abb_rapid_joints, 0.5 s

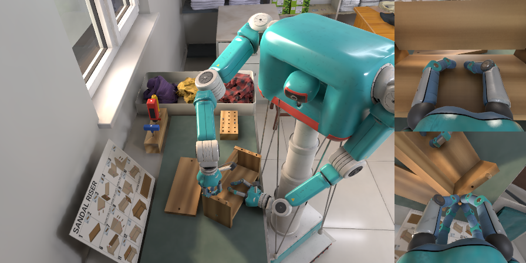R joints 71 7 -69 52 69 -82 30, 508 -6 188, 0 0 -100, 89 45 0, 7, tips 0 -11 123, 10 0 123, 0 10 123, -10 0 123. L joints 4 -10 -9 53 -80 54 -173, 378 -41 58, 42 -91 -6, -63 -34 70, 19, tips 0 18 122, 19 0 123, 0 -14 122, -13 0 122. Torso joints 632. Base. Camera 870 534 1090, -38 -63 -68, -82 57 -7
T_ROB_R: MoveAbsJ [70.8,7.1,-68.8,51.7,69.4,-81.9,29.7], vmax, fine, tool0;
T_ROB_R: g_MoveTo 7.1;
T_ROB_R: Set_thumb [0.0,-10.8,122.6];
T_ROB_R: Set_index [10.2,0.0,122.8];
T_ROB_R: Set_middle [0.0,9.6,123.1];
T_ROB_R: Set_ring [-10.2,0.0,122.9];
T_ROB_L: MoveAbsJ [3.6,-9.9,-9.1,53.3,-79.7,53.6,-172.7], vmax, fine, tool0;
T_ROB_L: g_MoveTo 18.6;
T_ROB_L: Set_thumb [0.0,18.3,121.6];
T_ROB_L: Set_index [19.3,0.0,122.6];
T_ROB_L: Set_middle [0.0,-13.7,122.4];
T_ROB_L: Set_ring [-13.5,0.0,121.9];
Set_torso [632.1];
Set_base [0.0,0.0,0.0];

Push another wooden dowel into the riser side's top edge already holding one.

T_ROB_R: MoveAbsJ [71.7,8.3,-67.9,54.2,69.9,-83.7,30.9], vmax, fine, tool0;
T_ROB_R: g_MoveTo 12.6;
T_ROB_R: Set_thumb [0.0,-12.6,122.6];
T_ROB_R: Set_index [11.8,0.0,122.7];
T_ROB_R: Set_middle [0.0,13.0,122.9];
T_ROB_R: Set_ring [-12.0,0.0,122.8];
T_ROB_L: MoveAbsJ [3.4,-9.9,-9.3,53.8,-79.9,53.3,-171.9], vmax, fine, tool0;
T_ROB_L: g_MoveTo 3.7;
T_ROB_L: Set_thumb [-1.0,-7.7,105.6];
T_ROB_L: Set_index [-21.7,-1.0,85.6];
T_ROB_L: Set_middle [-3.0,27.3,80.4];
T_ROB_L: Set_ring [25.5,-1.0,79.8];
Set_base [-0.3,0.0,0.0];
